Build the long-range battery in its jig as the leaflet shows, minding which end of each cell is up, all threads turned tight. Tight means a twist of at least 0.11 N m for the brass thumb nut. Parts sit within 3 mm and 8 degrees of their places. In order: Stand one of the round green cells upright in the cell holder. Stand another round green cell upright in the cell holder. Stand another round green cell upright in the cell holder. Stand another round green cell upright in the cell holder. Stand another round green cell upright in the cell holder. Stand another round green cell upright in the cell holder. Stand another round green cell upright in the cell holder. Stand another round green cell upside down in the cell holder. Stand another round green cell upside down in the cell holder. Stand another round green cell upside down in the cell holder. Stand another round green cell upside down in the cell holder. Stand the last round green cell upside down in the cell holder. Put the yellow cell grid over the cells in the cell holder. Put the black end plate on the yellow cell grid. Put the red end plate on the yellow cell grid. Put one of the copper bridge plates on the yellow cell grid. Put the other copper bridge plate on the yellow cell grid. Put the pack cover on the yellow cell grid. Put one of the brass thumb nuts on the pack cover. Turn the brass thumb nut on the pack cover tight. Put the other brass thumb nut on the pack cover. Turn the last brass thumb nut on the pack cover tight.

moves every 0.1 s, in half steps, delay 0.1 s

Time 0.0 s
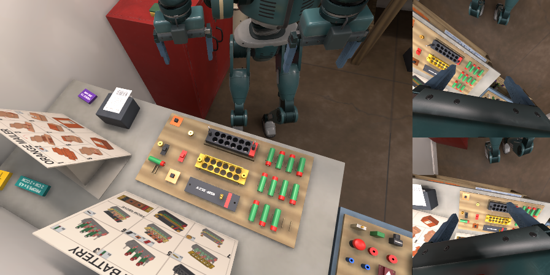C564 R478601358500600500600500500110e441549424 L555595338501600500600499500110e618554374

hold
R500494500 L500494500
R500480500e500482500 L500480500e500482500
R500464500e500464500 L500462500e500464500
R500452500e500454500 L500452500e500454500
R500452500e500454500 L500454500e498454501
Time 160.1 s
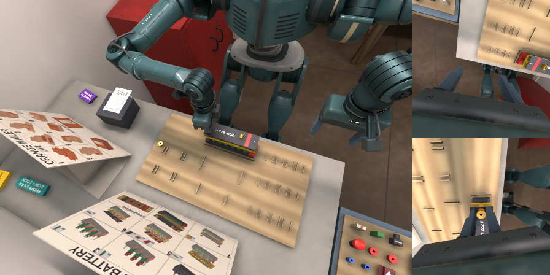C564 R488649330500600500526500597027e426605374 L569623305501600500408501540080e641561323

R500500500
R500500500501494502500
R500500500500468500500
R500500500500436500500
R500500500500408500500
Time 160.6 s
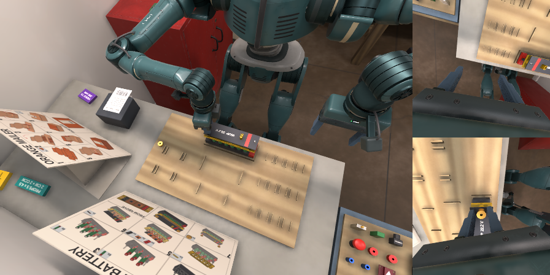C564 R488649330499600500504500600027e426604373 L569623304501600500408501540080e641561323

R502500499500388500500
R500500500502380499500
R500500500500376500500
R500500500499376498500e496480500
R500500500500378500500
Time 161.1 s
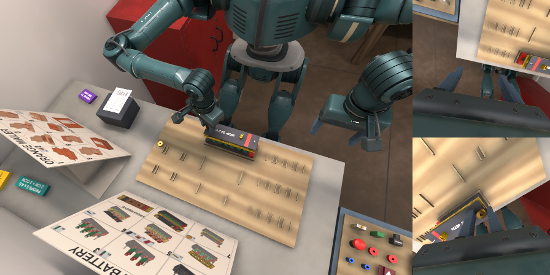C564 R488649330499600500414500551027e425600373 L569623304501600500408501540080e641561323

R500498500500378500500
R502500499500376500500
R500500500499378498500
R500500500499378498500
R500500500500376500500
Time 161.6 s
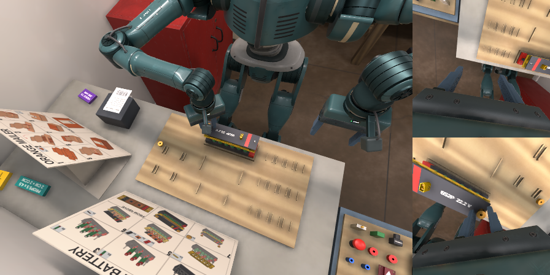C564 R488649330500600500416500446027e425598373 L569623305501600500408501540080e641561323

R500500500500376500500
R500500500500378500500
R500500500500378500500
R500500500500376500500
R500500500500376500500e499486498
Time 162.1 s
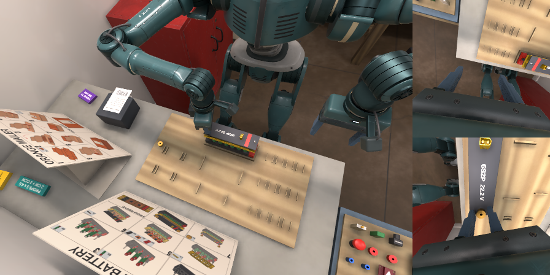C564 R488649330499600500513500401027e425596372 L569623305501600500408501540080e641561323

R500500500500378500500
R500498500500378500500
R500500500502376499500
R500500500502376499500
R500500500499378498500
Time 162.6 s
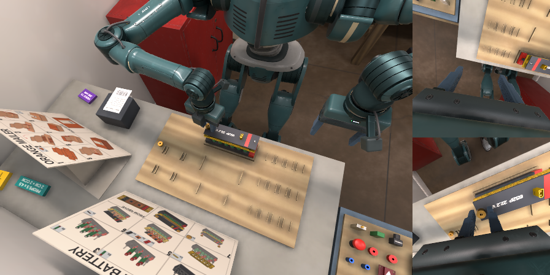C564 R488649330499600500595501468027e425593372 L569623304501600500408501540080e641561323

R500500500499380498500
R500500500500396500500e501488497
R502500499500418500473
R500500500500452500500
R500500500500482500500
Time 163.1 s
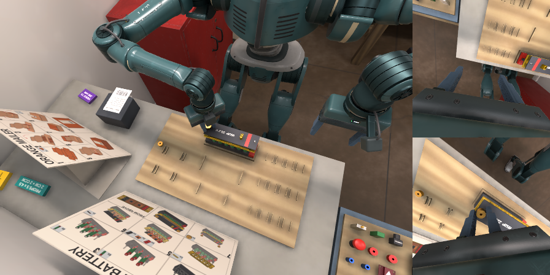C564 R488649330500600500588500548019e425591372 L569623304501600500408501540080e641561323

hold
hold
hold
R500500500500532500500
R500500500500566500500
R500500500500594500500
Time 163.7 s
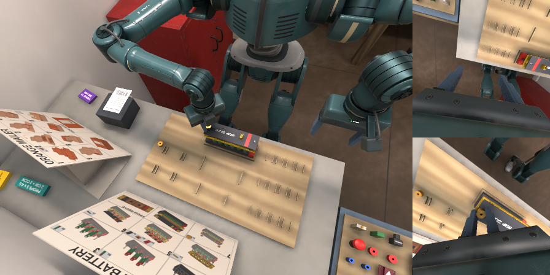C564 R488649330500600500596500528019e425592372 L569623304501600500408501540080e641561323

R500500500500612500500
R500500500501622502500
R500500500501622502500
R500500500500622500500
R500500500500624500500
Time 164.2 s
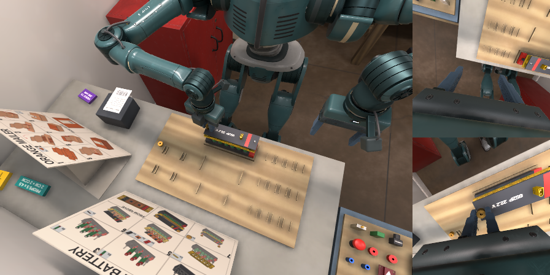C564 R488649330500600500571500429019e425594372 L569623304501600500408501540080e641561323

R500500500500624500500
R500500500500622500500e502502499
R502500499501622502500
R502500499501624502500
R502500499500624500500
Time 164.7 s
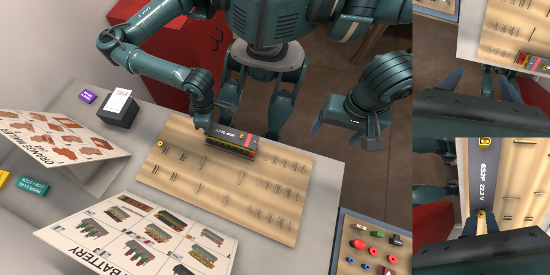C564 R488649330499600500467500406019e425596372 L569623305501600500408501540080e641561323

R502500499500624500500
R500498500500624500500
R500500500500622500500
R500500500500622500500
R499498498500624500500
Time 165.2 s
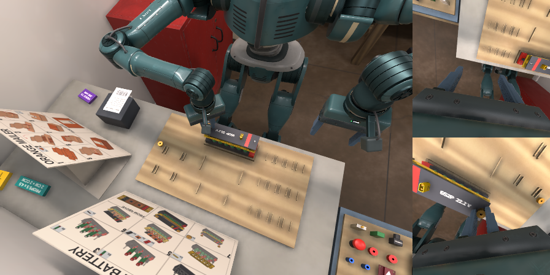C564 R488649330499600500401499488019e425599373 L569623305501600500408501540080e641561323

R499498498500624500500
R499500498500622500500e502504499
R500500500500622500500
R500500500500624500500
R497498499501624502500
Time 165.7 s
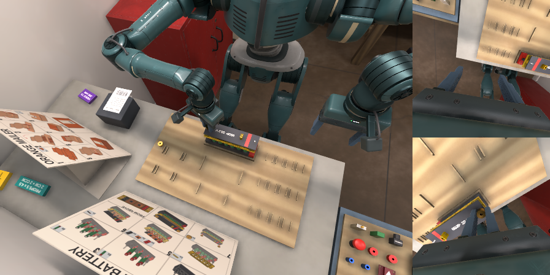C564 R488649330500600500447500585019e425601373 L569623304501600500408501540080e641561323

R497498499501620502500
R498498501501604502500
R498500501501584502510
R498498501501548502508
R498498501500518500500
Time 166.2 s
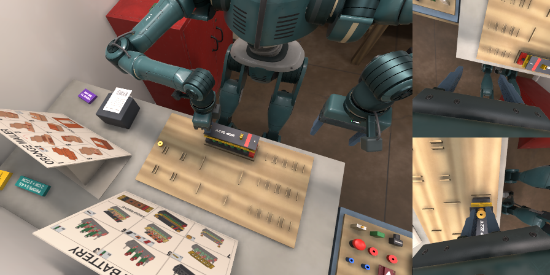C564 R488649330499600500526500597027e426604373 L569623304501600500408501540080e641561323

R500500500
R500502500500494500500
R500502500500468500500
R500500500500436500500
R500500500500406500500
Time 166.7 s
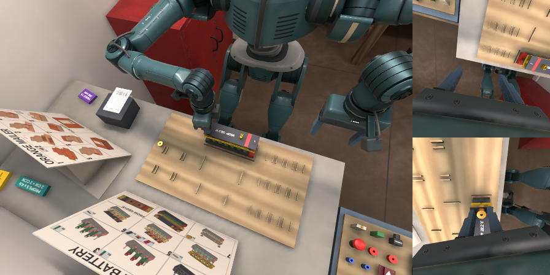C564 R488649330500600500504500600027e426604373 L569623304501600500408501540080e641561323

R500500500500388500500
R500500500500380500500
R500500500500378500500
R500500500500376500500
R500500500500376500500e496484500
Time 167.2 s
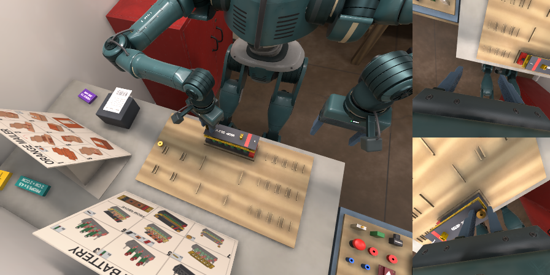C564 R488649330499600500414499551027e425601373 L569623304501600500408501540080e641561323

R500498500500378500500
R500498500500378500500
R503500501499376498500
R502500499499376498500
R500500500500376500500
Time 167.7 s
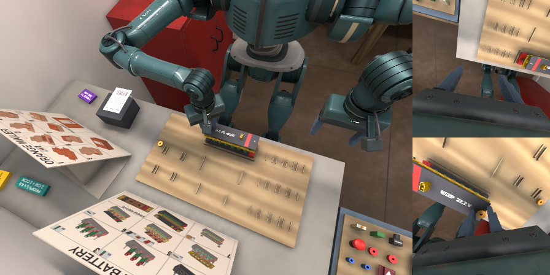C564 R488649330500600500417500445027e425598373 L569623304501600500408501540080e641561323

R500500500500378500500e499486498
R500500500500378500500
R500500500500378500500
R500500500500376500500
R500500500500376500500
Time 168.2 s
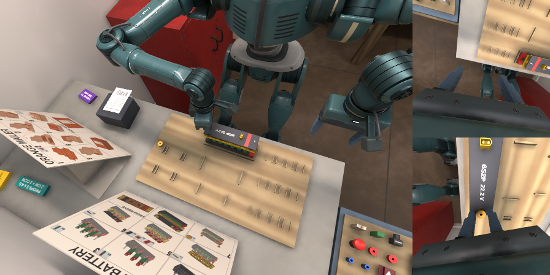C564 R488649330499600500513500401027e425595372 L569623304501600500408501540080e641561323

R500500500500378500500
R500500500502378499500
R500500500502376499500e499486498
R500500500500376500500
R500500500499376498500
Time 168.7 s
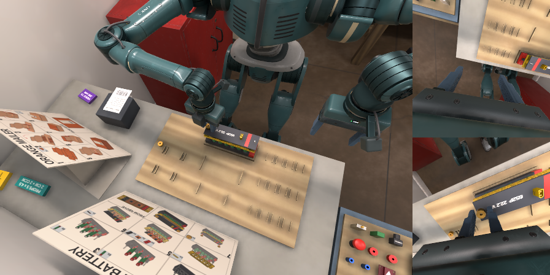C564 R488649330499600500595501469027e425592372 L569623305501600500408501540080e641561323

R500500500499382498500
R500500500500396500500
R500500500500416500473
R500500500500452500500
hold
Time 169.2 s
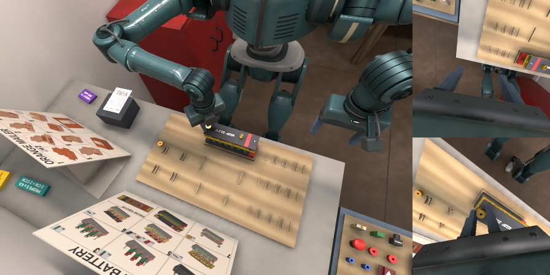C564 R488649330500600500588500548019e424592372 L569623304501600500408501540080e641561323

R500500500500498500500
hold
hold
R500500500500532500500
R500500500500566500500
R500500500500594500500
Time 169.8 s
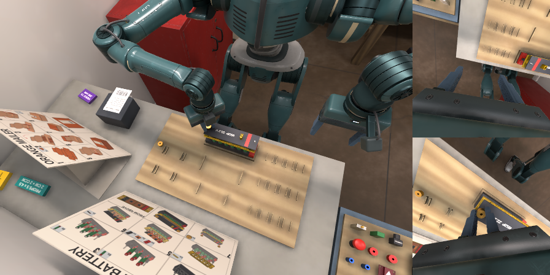C564 R488649330500600500596500528018e424592372 L569623304501600500408501540080e641561323

R500500500501612502500
R500500500501622502500e503500497
R500500500500624500500
R500500500500622500500
R500500500500622500500
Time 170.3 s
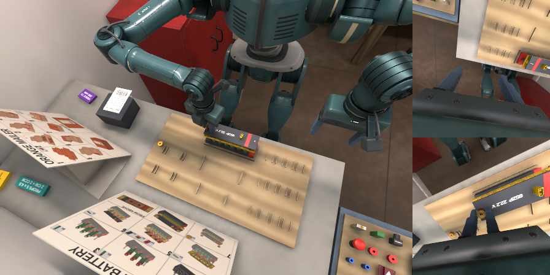C564 R488649330500600500571500429018e424593372 L569623304501600500408501540080e641561323

R500500500500622500500
R500500500501624502500
R500500500501624502500
R500500500500624500500
R500500500500622500500
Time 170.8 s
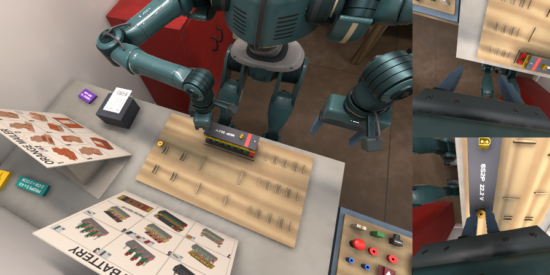C564 R488649330499600500467500406018e425596373 L569623304501600500408501540080e641561323

R500500500500622500500
R500500500500624500500
R500500500500624500500
R500500500500624500500
R500500500500622500500e504502498
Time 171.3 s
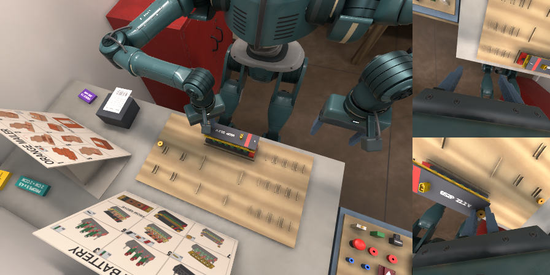C564 R488649330499600500401499489018e425599373 L569623304501600500408501540080e641561323

R500500500500622500500
R500500500500624500500
R500500500500624500500
R500500500500624500500
R500500500500622500500
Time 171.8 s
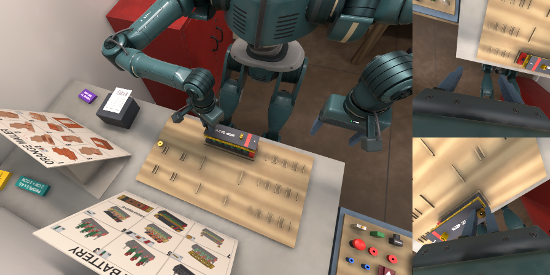C564 R488649330499600500446500584018e426601373 L569623304501600500408501540080e641561323

R498500501500620500500
R498500501500606500500
R498500501500584500510
R498500501500548500508
hold
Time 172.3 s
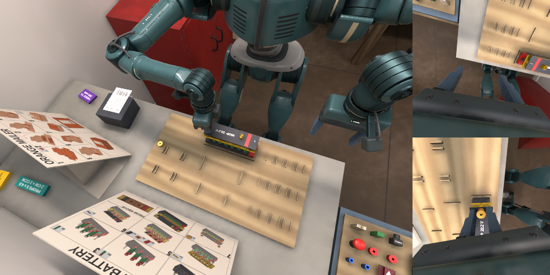C564 R488649330499600500526500597026e426604373 L569623305501600500408501540080e641561323

hold
R500500500500494500500
R500500500500468500500
R500498500500436500500
R500498500500406500500
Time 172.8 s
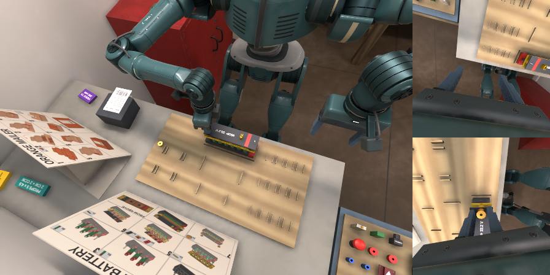C564 R488649330499600500504500600026e426604373 L569623304501600500408501540080e641561323

R502500499502388499500
R502500499502380499500e497482497
R500500500500378500500
R498500501499376498500
R500500500499376498500
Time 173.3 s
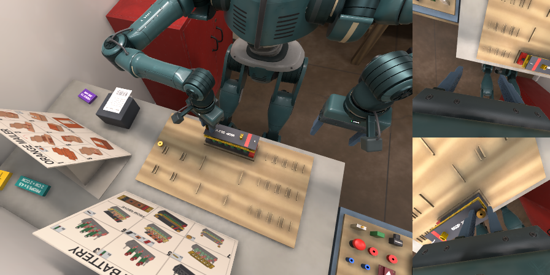C564 R488649330499600500414499551026e425600373 L569623304501600500408501540080e641561323

R500500500500378500500
R502500499500378500500
R502500499500376500500
R500500500499376498500
R500500500499378498500e495484502
